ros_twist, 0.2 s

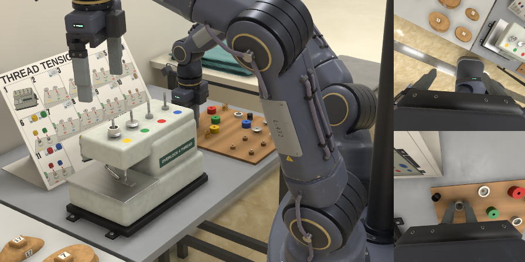R 497 -468 24, 0 -1 -100, -35 -94 0, 24. L 424 222 430, 0 0 -100, 0 -100 0, 110. Base. Camera -12 1118 808, 27 -86 -43, -96 -28 -3

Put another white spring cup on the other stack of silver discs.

right_twist: {linear: {x: 0.002, y: -0.001, z: 0.013}, angular: {x: 0.00, y: 0.00, z: 0.00}}
right_gripper: {position: 0.014}
left_twist: {linear: {x: 0.000, y: 0.000, z: 0.000}, angular: {x: 0.00, y: 0.00, z: 0.00}}
left_gripper: {position: 0.110}
cmd_vel: {linear: {x: 0.000, y: 0.000}, angular: {z: 0.00}}
